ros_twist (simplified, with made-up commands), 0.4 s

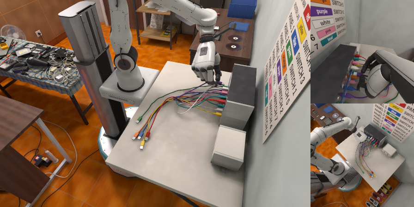R 557 -29 119, 46 -8 -89, -17 -99 0, 0, tips 24 53 154, 27 82 157, 9 64 89, -14 60 80, -31 59 73. Base. Camera 557 -735 698, -29 62 -73, 93 37 -5

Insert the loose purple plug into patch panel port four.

twist: {linear: {x: 0.018, y: 0.000, z: -0.003}, angular: {x: 0.00, y: 0.00, z: 0.00}}
gripper: {position: 0.000}
thumb: {thumb_x: 0.000, thumb_y: 0.000, thumb_z: 0.000}
index: {index_x: 0.000, index_y: 0.000, index_z: 0.000}
middle: {middle_x: 0.000, middle_y: 0.000, middle_z: 0.000}
ring: {ring_x: 0.000, ring_y: 0.000, ring_z: 0.000}
little: {little_x: 0.000, little_y: 0.000, little_z: 0.000}
cmd_vel: {linear: {x: 0.000, y: 0.000}, angular: {z: 0.000}}
